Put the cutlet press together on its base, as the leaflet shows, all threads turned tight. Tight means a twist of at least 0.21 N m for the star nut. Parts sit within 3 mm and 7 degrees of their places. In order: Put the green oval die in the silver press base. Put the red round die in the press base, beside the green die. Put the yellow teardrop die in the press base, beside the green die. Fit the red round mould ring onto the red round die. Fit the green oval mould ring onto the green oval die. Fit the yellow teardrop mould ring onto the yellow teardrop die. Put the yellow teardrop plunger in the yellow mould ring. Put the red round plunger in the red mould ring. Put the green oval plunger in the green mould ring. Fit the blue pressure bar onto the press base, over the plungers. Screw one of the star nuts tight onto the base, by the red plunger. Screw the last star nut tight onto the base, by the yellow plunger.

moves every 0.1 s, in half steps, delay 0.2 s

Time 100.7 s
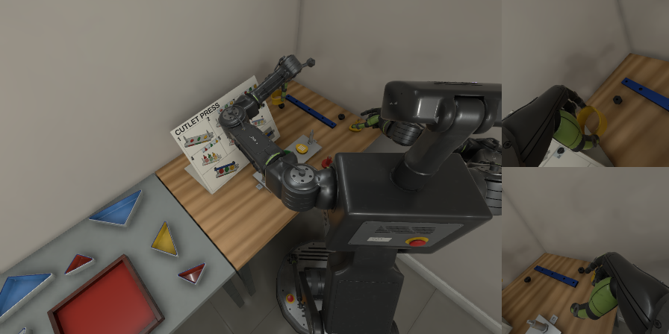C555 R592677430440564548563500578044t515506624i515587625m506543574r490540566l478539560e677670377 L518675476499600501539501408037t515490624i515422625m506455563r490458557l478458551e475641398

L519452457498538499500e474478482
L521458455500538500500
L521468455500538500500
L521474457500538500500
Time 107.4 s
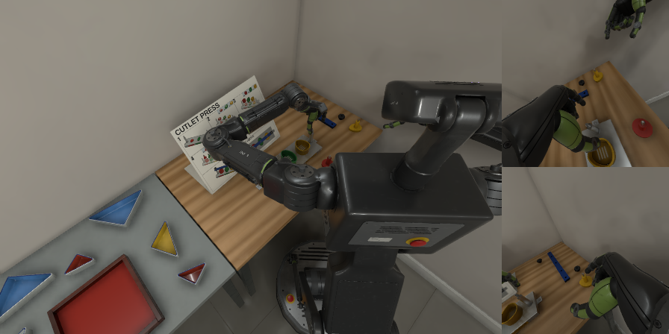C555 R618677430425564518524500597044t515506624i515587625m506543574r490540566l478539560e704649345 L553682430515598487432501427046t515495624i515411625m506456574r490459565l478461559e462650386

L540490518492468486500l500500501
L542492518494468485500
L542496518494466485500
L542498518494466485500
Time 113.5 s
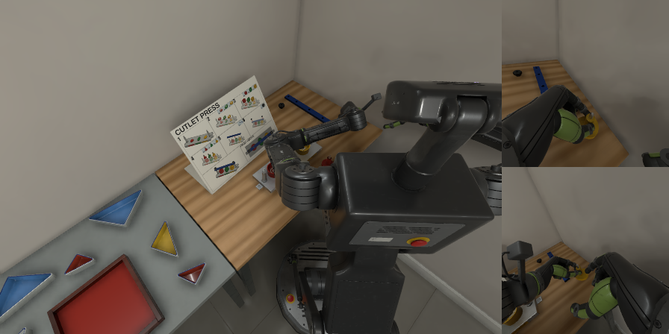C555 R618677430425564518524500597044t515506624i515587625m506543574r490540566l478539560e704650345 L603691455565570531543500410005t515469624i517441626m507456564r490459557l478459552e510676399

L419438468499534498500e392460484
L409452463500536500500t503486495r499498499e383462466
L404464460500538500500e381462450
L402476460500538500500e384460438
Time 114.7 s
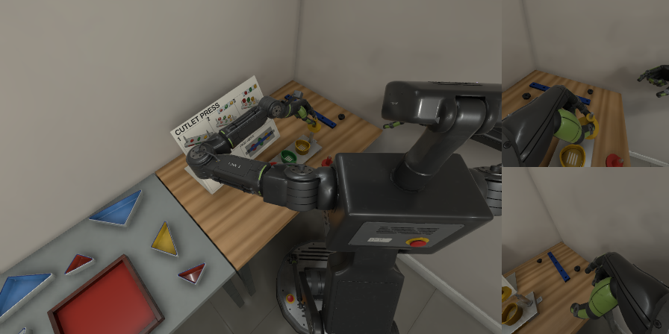C555 R618677430425564518524500597044t515506624i515587625m506543574r490540566l478539560e704650345 L546677430568570476467500406006t515469624i517442626m507455563r490457556l478458551e450652369

L480562489500516500500
L496540495
L501516496
hold
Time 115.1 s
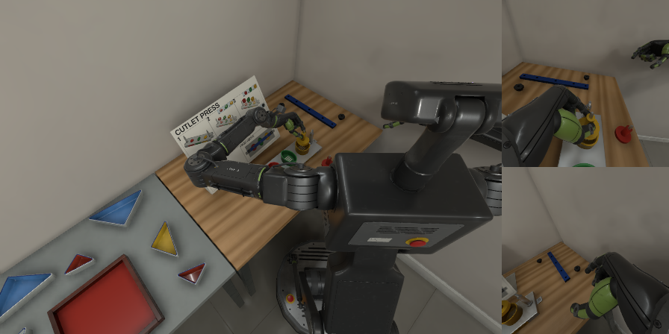C555 R618677430425564518524500597044t515506624i515587625m506543574r490540566l478539560e704650345 L538691427563569465452500412006t516469624i517442626m507455563r490457556l478458551e449655363

hold
hold
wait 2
L502498499
hold
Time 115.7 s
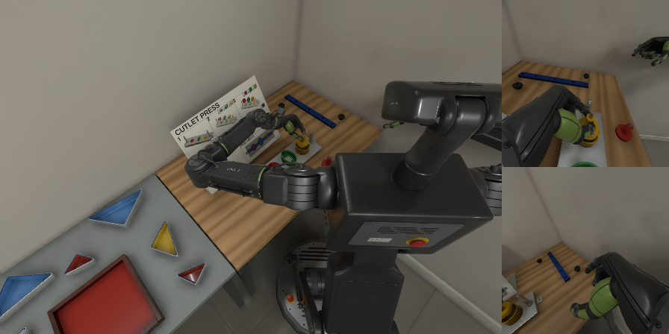C555 R618677430425564518524500597044t515506624i515587625m506543574r490540566l478539560e704650345 L538692427563569465452500413006t516469624i517442626m507455563r490457556l478458551e449656363

hold
hold
L501500498500498500500
L501502496500494500500
L500506494500494500500
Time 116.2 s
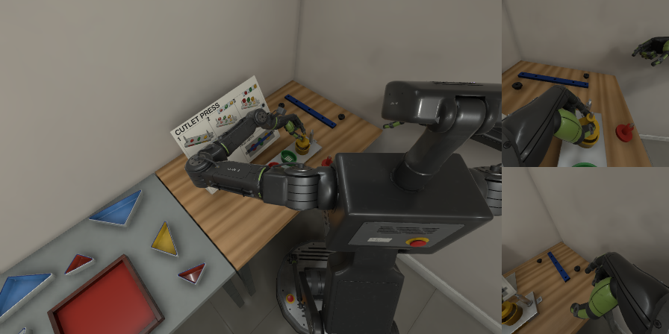C555 R618677430425564518524500597044t515506624i515587625m506543574r490540566l478539560e704650345 L539692427563569465452500412006t516469624i517442626m507455563r490457556l478458551e449656363

L501510496500496500500
L499510498
L500510500
L500508500
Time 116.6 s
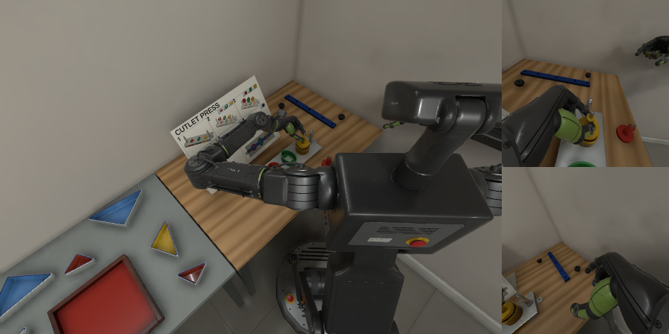C555 R618677430425564518524500597044t515506624i515587625m506543574r490540566l478539560e704650345 L539694427564569467455500411006t516469624i517442626m507455563r490457556l478458551e448656362

L499508498
L499510498
L501510498
L501510498
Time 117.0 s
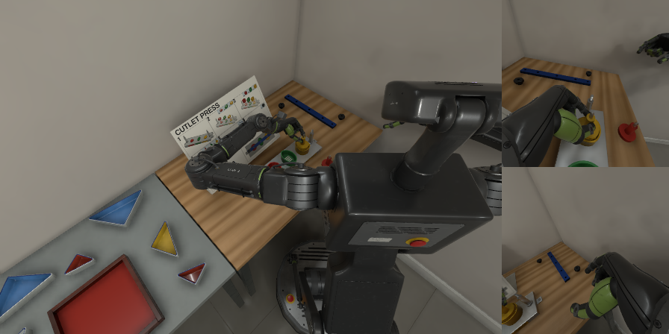C555 R618677430425564518524500597044t515506624i515587625m506543574r490540566l478539560e704650345 L539696427564569467455500411006t516469624i517442626m507455563r490457556l478458551e449657362

L499508498
L499508498
L499510498
L499510498
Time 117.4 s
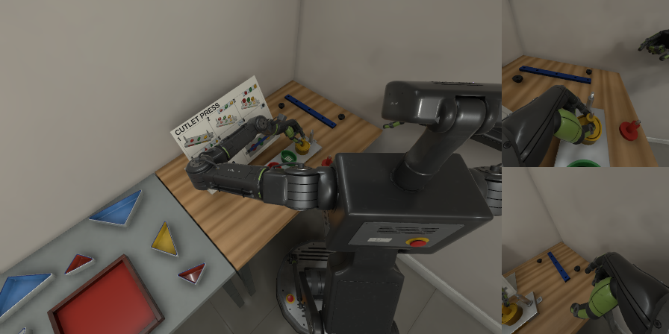C555 R618677430425564518524500597044t515506624i515587625m506543574r490540566l478539560e704650345 L539699427564569467455500411006t516469624i517442626m507455563r490457556l478458551e449658362

hold
hold
R480492489502496499500t500505500i500496500 Lt502488497i501512496
R458486476502492499500t500513500i500488500 Lt501496499i500505498
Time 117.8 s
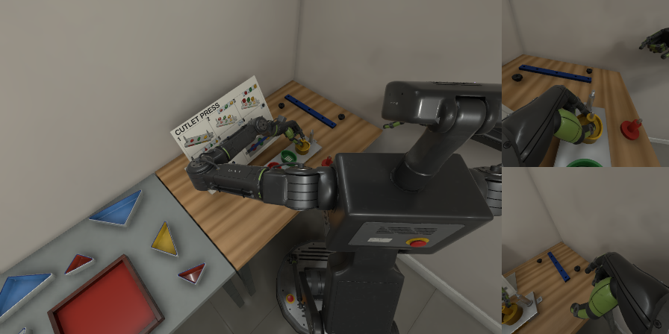C555 R618677430425564518524500597044t515506624i515587625m506543574r490540566l478539560e704650345 L539700427564569468455500411006t517469624i517442626m507455563r490457556l478458551e449659362

R439488465500490500500e488510530 Lt500501500i500499500
R426494458500488500500t500510500i500488500 L499496496t500503500i500497500
R421504455500486500500t500499500i500498500 L499472498t500504500i500495500
R421512455500486500500t500504500i501494499m500500499r500500499l501501499 L498444501500498500500t499508500i499489500m500500502r500501502l500500502
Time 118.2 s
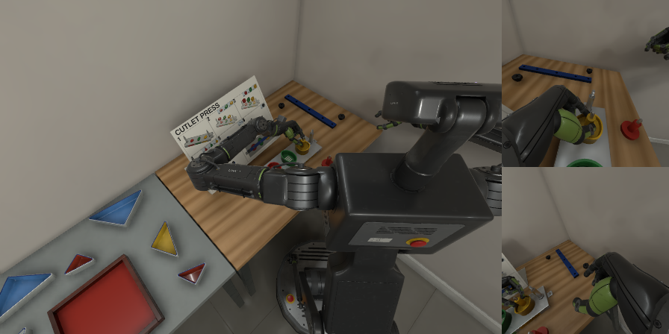C555 R607675424425564514518500598027t515518624i515576626m506543574r490540566l478539560e702651348 L539700427564569468455500411008t517471624i517441626m507455563r490457556l478458551e449659362

R424522456500486500500t500502500i500497500m500500501r500500501l501500500 L487420514500488500500i499491500m500501506r500502506l500501504
R426530458500486500500t500504500 L476404525499480498500t499501500r500502504
R431542461500488500500t500501500m500500501r500500501e459550534 L469398531499476496500i499499500m500500506r500501507l501502505e488456493
R439554465500490500500t500506499i500494499m500500499r500500499l500500499e461552523 L468400534499476496500t499498500m500500506r500501505
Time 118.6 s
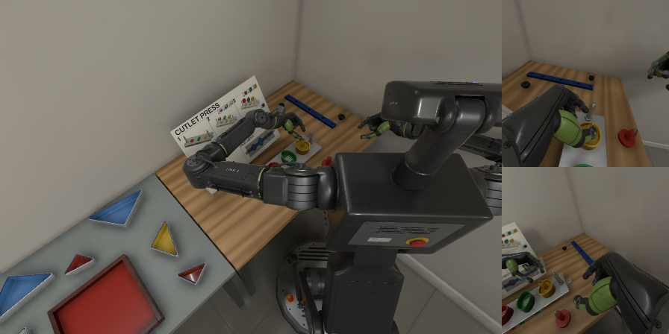C555 R590679415424564506508500600021t515521624i515571625m506543574r490540566l479539559e696659358 L537688430566569471460500408020t516478624i516431626m507456566r490459559l478459554e448655362

R451566472500492500500t500502500i500497500m499500500r500500499l500501500e467556507 L468400536499474496500r500501505
R465574478500494500500i500501500l500501500e473554493 L468400536499474496500r500500502l500500502
R482562488m500500501r500500501l500500501 L470402535501474496500m500500502r500500501
R494544493 L468402536501472498500
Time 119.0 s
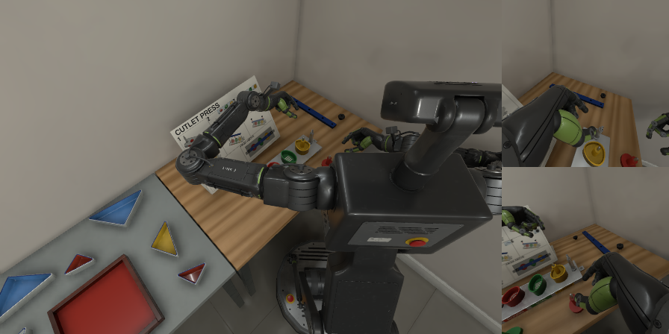C555 R577692408424564500501500600016t516524624i515567625m506543574r490540565l479539559e688671363 L530666438572567484479500402018t515476624i515430626m507456573r490460565l478461558e446646360

R499524496 L466404536499472498500l501500501
L467410538499472496500
L472436533501476496500
L480462524501480498500
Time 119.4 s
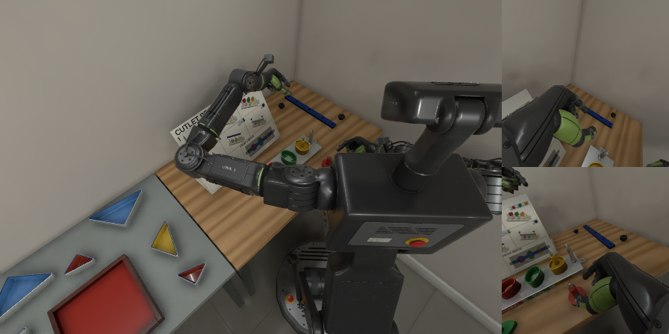C555 R575701407424564500500500600018t515523624i515570625m506543575r490540566l479539560e685678360 L522645447576566499499500400018t515476624i515430626m507456574r490460566l478461559e446642362

L491482511
hold
hold
L503498497
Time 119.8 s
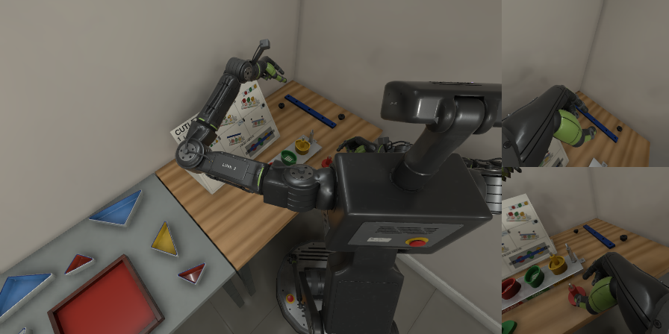C555 R575701407424564500500500600018t515523624i515570625m506543575r490540566l479539560e685678360 L518638452576564508511500401018t515476624i515430626m507456574r490460566l479461559e447640365

hold
hold
R504498499
L503498497
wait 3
R490512501
R476526502
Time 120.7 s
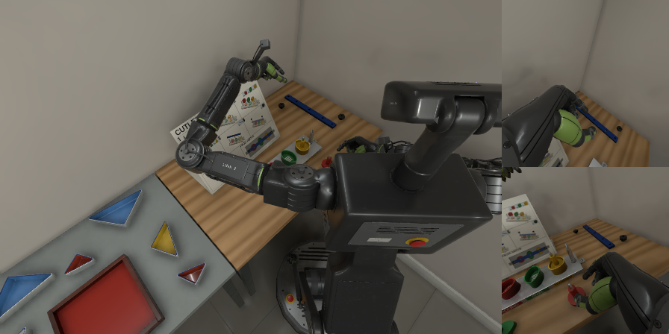C555 R576701407424565500500500600018t515523624i515570625m506543575r490540566l479539560e686678360 L518638452576564508511500401018t515476624i515430626m507456574r490460566l479461559e447640365

R465532501
R465530499
R473522499
R483512498
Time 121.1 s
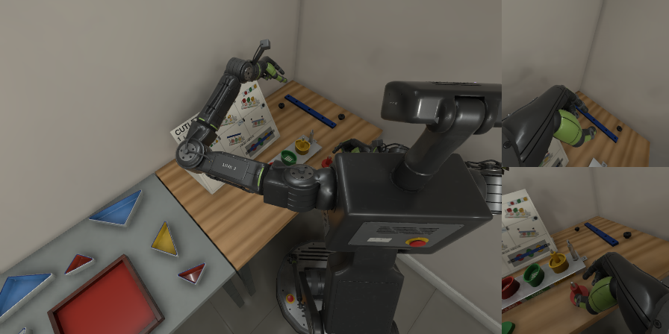C555 R571706408424564500500500600018t515523624i515570625m506543575r490540566l479539560e681682361 L518638452576564508511500401018t515476624i515430626m507456574r490460566l479461559e447640365

R493504498
hold
hold
hold
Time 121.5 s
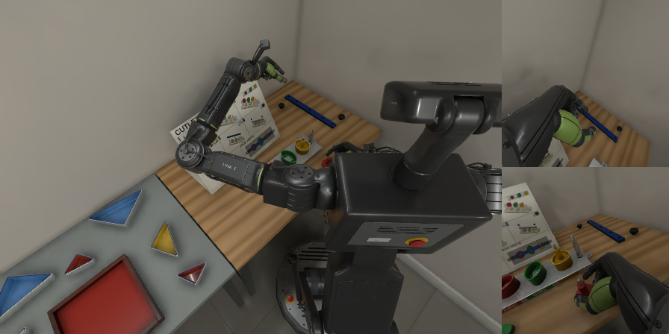C555 R566709408424565500500500600018t515523624i515570625m506543575r490540566l479539560e676687362 L518638452576564508511500401018t515476624i515430626m507456574r490460566l479461559e447640365

Rt500505500i500495500
hold
Ri500495500
Rt500504500i500495500
Rt499504500i500495500
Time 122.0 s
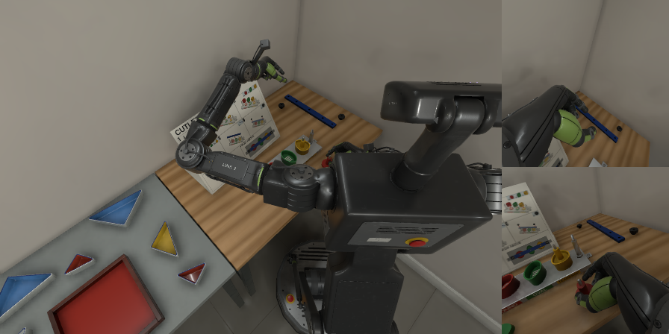C555 R566709408424565500500500600013t515527624i515567626m506543575r490540566l479539560e676687362 L518638452576564508511500401018t515476624i515430626m507456574r490460566l479461559e447640365

Ri500495500
Rt499504500i500494500
Rt500501500i500498500
Rt501506499i501494498m500500499r500500499l500500499
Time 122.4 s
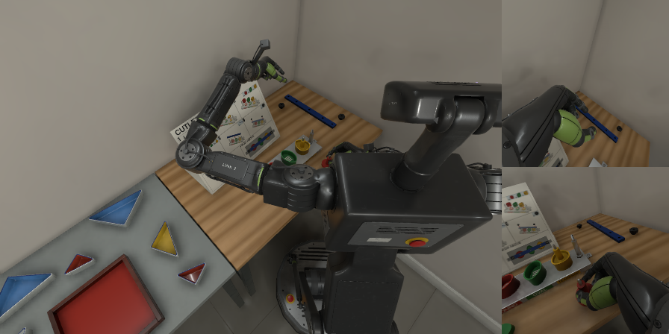C555 R566709408424565500500500600007t515531624i515562626m506543575r490540566l479539560e676687362 L518638452576564508511500401018t515476624i515430626m507456574r490460566l479461559e447640365

Rt501511497i502489496m500500497r500500497l501500497
Rt501515495i502486494
Ri502487495m500500497r500500497
Rt501515495i502486495m500500497r500500497l501500497
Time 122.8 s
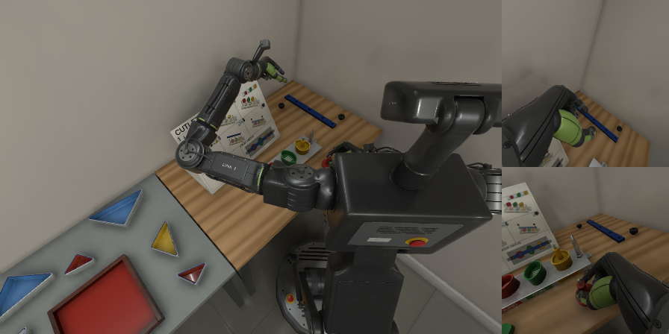C555 R566709408424565500500500600005t515532625i516560625m506543573r490540565l479539558e676687362 L518638452576564508511500401018t515476624i515430626m507456574r490460566l479461559e447640365

Rm500500497
Rm500500497r500500497
R501498498t502514496m500500497r500500497l500500498
hold
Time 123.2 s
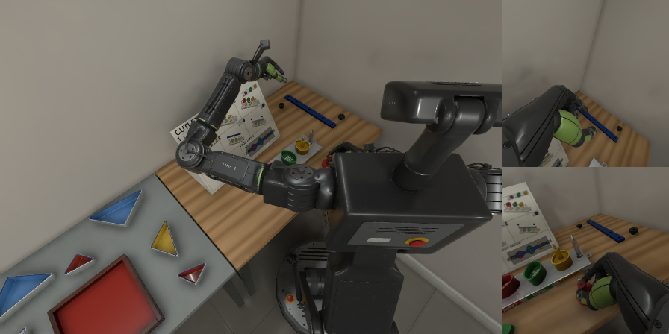C555 R566709408424565500500500600004t515533624i516560625m507544569r490540561l479539555e676687362 L518638452576564508511500401018t515476624i515430626m507456574r490460566l479461559e447640365

R499486496500498500500m500500497r500501497l500500498
R495462495e500482523
R476444494501490502500m500500497l500501498e487476543
R448440491500480500500e467476563
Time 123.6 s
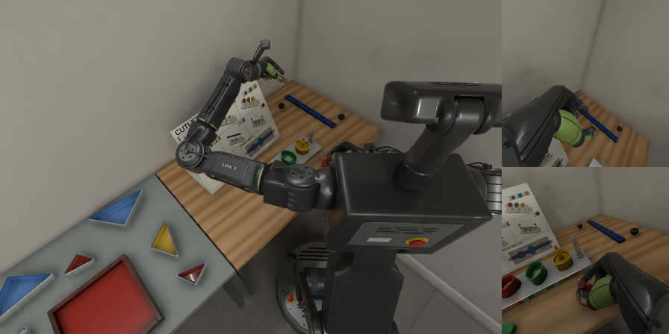C555 R566707408424565499499500600004t515533624i516560625m507544566r490540558l479539553e676686362 L518638452576564508511500401018t515476624i515430626m507456574r490460566l479461559e447640365

R425446489500472500500m500501498r499501499l500501499e448476574
R414458488502468499500e436474576
R407470486502468499500e430474569
R407478486500468500500r500502499l500501500 L503496497
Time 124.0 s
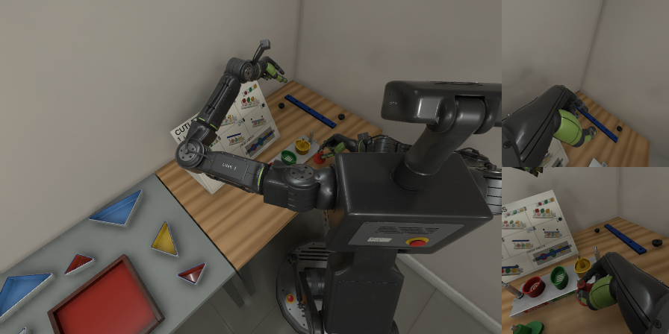C555 R555697407424564489486500599004t515533624i516560625m507544564r490541557l479540551e670681374 L518638452576564508511500401018t515476624i515430626m507456574r490460566l479461559e447640365

R405484486500466500500
R403492487500464500500
R403496485500466500500
R403500487500466500500
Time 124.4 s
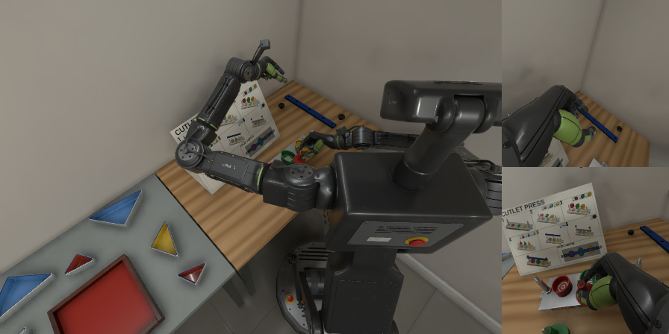C555 R534692403430565471462500592005t515533624i516560625m507545563r490543556l478541551e653675388 L518638452576564508511500401018t515476624i515430626m507456574r490460566l479461559e447640365

R416506488501470502500e418458533
R442510493502480501500
R468508496502490499500
R489502497500496500500
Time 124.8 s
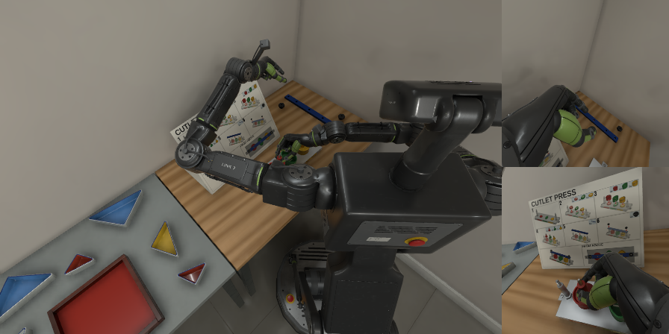C555 R512693400440564452438500578005t515533624i516560625m507545563r490543556l478541551e635667397 L518639452576564508511500401018t515476624i515430626m507456574r490460566l479461559e447640365

hold
hold
hold
R501500498
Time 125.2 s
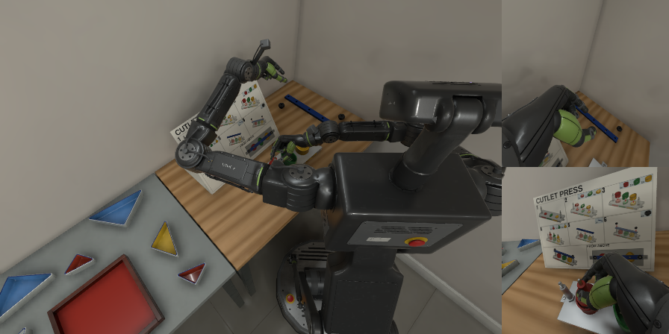C555 R509694400442565450435500576005t515533624i516560625m507545563r490543556l478541551e630665399 L519638452576564508511500401018t515476624i515430626m507456574r490460566l479461559e447640365

R501504496
R501506496
R503508497
R503508497
R503508497
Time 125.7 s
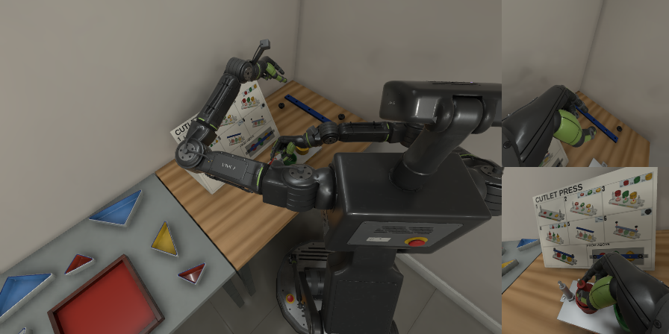C555 R509695400442565451435500576005t515533624i516560625m507545563r490543556l478541551e630666398 L518638452576564508511500401018t515476624i515430626m507456574r490460566l479461559e447640365

R501510498
R501510498
R501508498
R501508498
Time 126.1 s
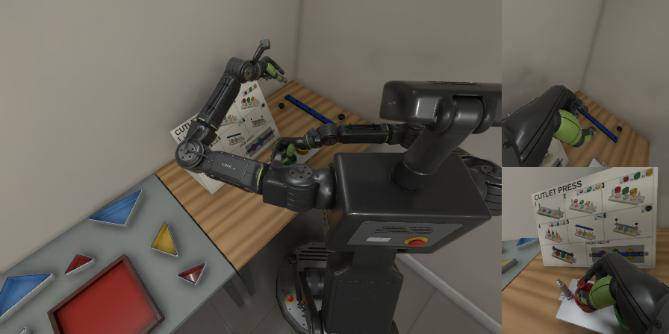C555 R509698400442565451435500576005t515533624i516560625m507545563r490543556l478541551e630667398 L518638452576564508511500401018t515476624i515430626m507456574r490460566l479461559e447640365

R501510498
R501510498
R503508497
R503506497
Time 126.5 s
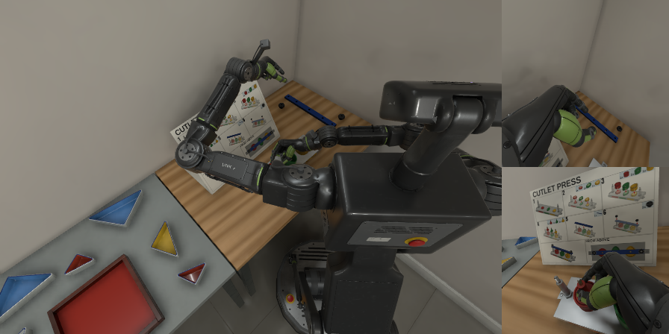C555 R509700399442565451435500576005t515533624i516560625m507545563r490543556l478541551e629668397 L518638452576564508511500401018t515476624i515430626m507456574r490460566l479461559e447640365

hold
hold
Rt501512496i502488496
Rt501505499i501495499
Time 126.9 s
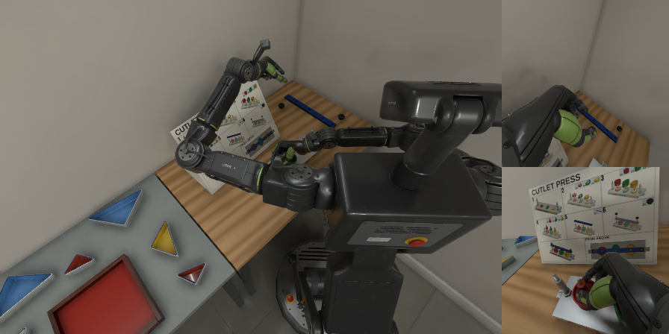C555 R509702399442565451435500576005t516532624i516561626m507545563r490543556l478541551e630669397 L518638452576564508511500401018t515476624i515430626m507456574r490460566l479461559e447640365

Rt500499500i500501500
Rt500497500i500503500
Rt500495500i500504500
Rt499491500i499509500m500500502r500498503l500499502
Rt499493500m500499507r500497504l501498505
Rt500496500r500498507l500499504
Ri500501500m499500506
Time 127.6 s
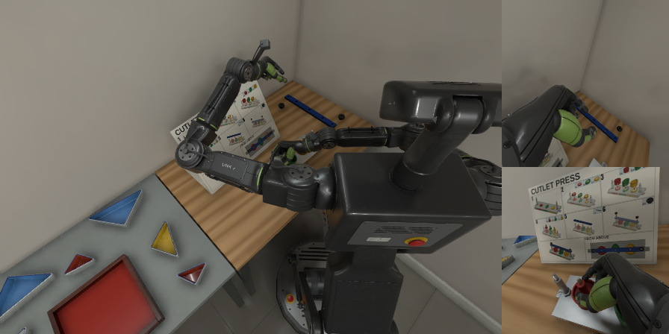C555 R509702399442565451435500576016t515525624i515567626m507545564r490542557l478541552e630669397 L518638452576564508511500401018t515476624i515430626m507456574r490460566l479461559e447640365

Rm500500502r500500504l500500502
Rm500500502
Rm500500502r500500502
R501496498r500500502l501500502
R501478498m500500502
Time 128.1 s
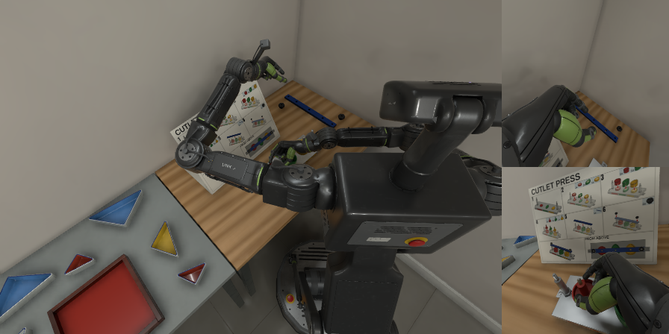C555 R509702399442565451435500576019t515523624i515570626m507544571r490540564l478540557e630669397 L518638452576564508511500401018t515476624i515430626m507456574r490460566l479461559e447640365

R503456497m500500502
R512442491502490499500l500500501
R524436483501478498500
R532450481503472497500
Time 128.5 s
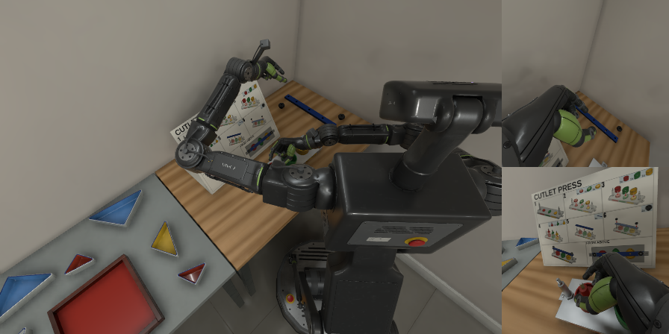C555 R509696399442565450435500576019t515523624i515570626m506543574r490540566l479540559e630667397 L518638452576564508511500401018t515476624i515430626m507456574r490460566l479461559e447640365

R534468478503468497500
R533486476501468498500
R533496476502468499500
R535506476504466499500e505514495
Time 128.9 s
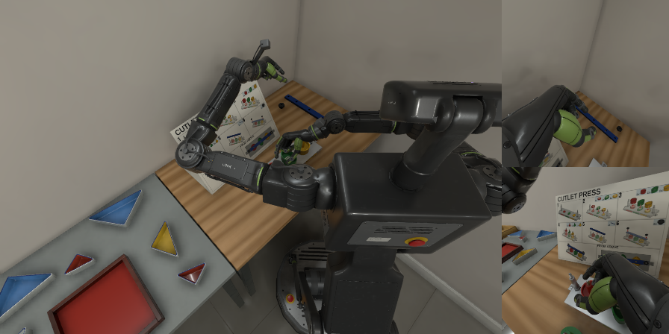C555 R516687395456567440420500560019t515523624i515570626m506544574r490540566l479540559e633658401 L519638452576564508511500401018t515476624i515430626m507456574r490460566l479461559e447640365

R535516478504466499500
R534534478504468499500
R531554477504470499500
R522554484504478499500
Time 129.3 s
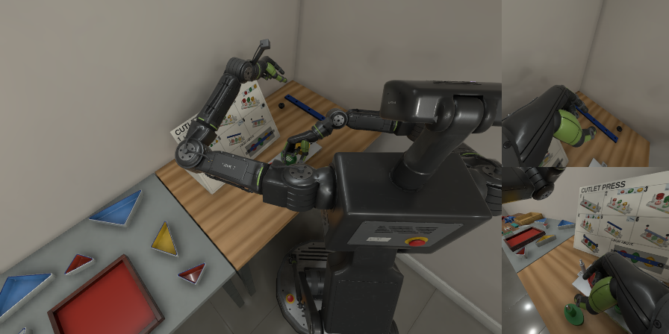C555 R524690390472568433408500538019t515523624i515570626m506544574r490540566l479540559e635661400 L518638452576564508511500401018t515476624i515430626m507456574r490460566l479461559e447640365

R512546491502488499500
R505526495
hold
hold
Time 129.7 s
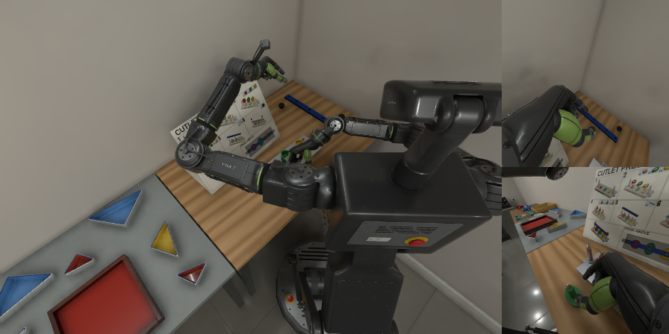C555 R528701387482569430403500525019t515523624i515570626m506544574r490540566l479540559e634668397 L518638452576564508511500401018t515476624i515430626m507456574r490460566l479461559e447640365

R498508486
R494520471
R492526463
R492526465e495512495
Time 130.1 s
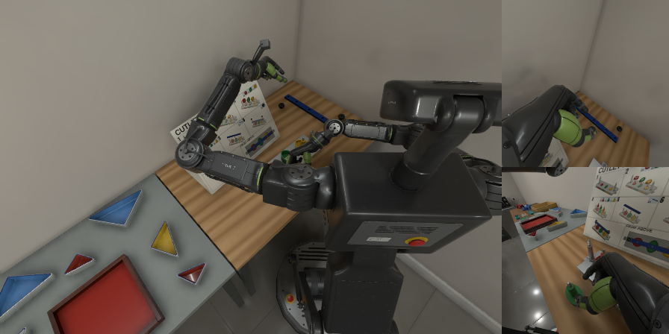C555 R528702386482569430403500525019t515523624i515570626m506544574r490540566l479540559e634670396 L518638452576564508511500401018t515476624i515430626m507456574r490460566l479461559e447640365

R496522472e497508497
R499512482
R499504490
hold
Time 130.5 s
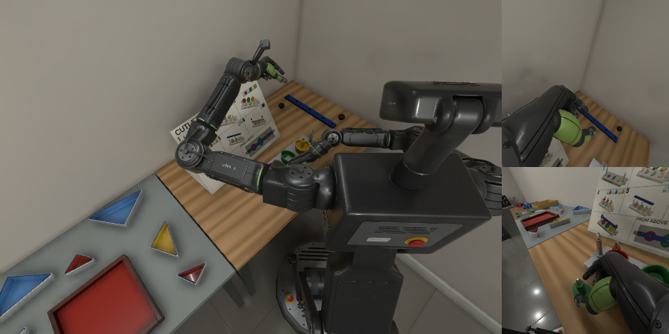C555 R526708378482570430403500525019t515523624i515570626m506544574r490540566l479540559e633672395 L518638452576564508511500401018t515476624i515430626m507456574r490460566l479461559e447640365

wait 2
R501498498t500505500i500494500
R501498496
Rt500505500i500494500
Rt500504500i501494500
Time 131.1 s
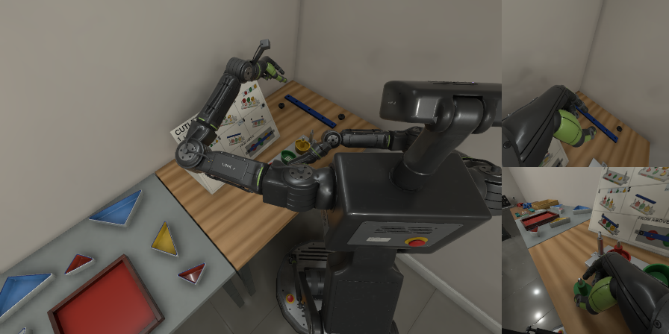C555 R525709378482570431403500525018t515524624i515569626m506544574r490540566l479540559e633673395 L518638452576564508511500401018t515476624i515430626m507456574r490460566l479461559e447640365

Rt500504500i501494500
Rt500504500i501494500
Rt500504500i500494500
Rt500503499i500495498
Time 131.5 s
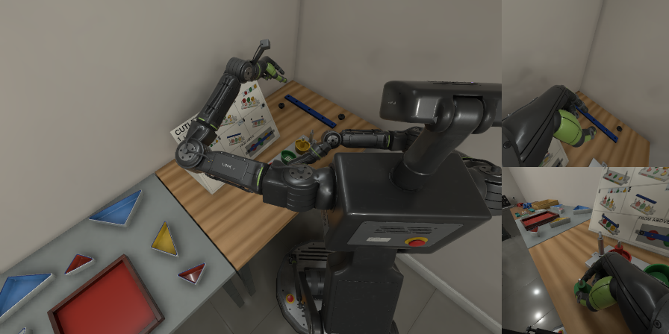C555 R525709378482570431403500525008t515530624i516562626m506544574r490540566l479540559e633673395 L518638452576564508511500401018t515476624i515430626m507456574r490460566l479461559e447640365

Rt500509497i501490496m500500497r500500498l500500498
Rt501514495i502486494r500500497
Rt501515495m500500497l501500497
Rm500500497r500500497
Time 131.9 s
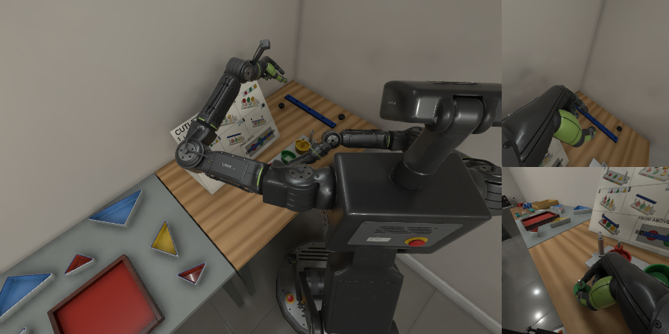C555 R525709378482570431403500525006t515530624i516559625m506544574r490540566l478540559e633673395 L518638452576564508511500401018t515476624i515430626m507456574r490460566l479461559e447640365

R504494499500502500500m500500497r500500497l501501498
R502472501500506500500m500500497l501501498
R504450505500510500500m500500497r500500497l500500498
R506448513501522502500t502514496m500500497l500500498
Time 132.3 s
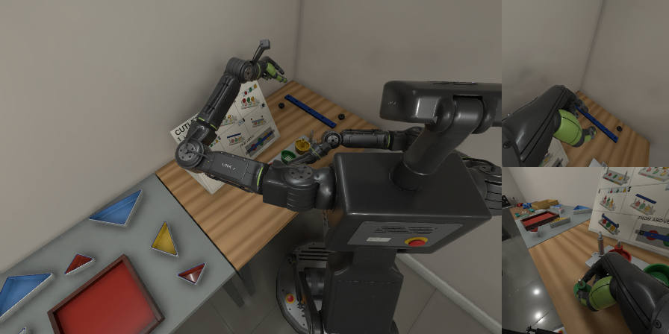C555 R525709378482570431403500526005t515531624i516559625m507544570r490540562l479540556e633673395 L518638452576564508511500401018t515476624i515430626m507456574r490460566l479461559e447640365

R505456519500532500500
R506466521500536500500m500500497r500501497l500501498
R506472521498536501500
R506478521498536501500
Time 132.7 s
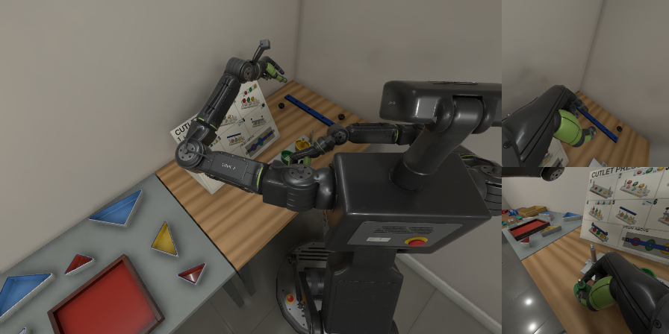C555 R525699381471570435409500541005t515531624i516559625m507544566r490540559l479540553e638666397 L518638452576564508511500401018t515476624i515430626m507456574r490460566l479461559e447640365

R504482522500538500500m500501498r500501499l500501499
R503484520500538500500
R503486520498538501500
R504490522498538501500r499501499
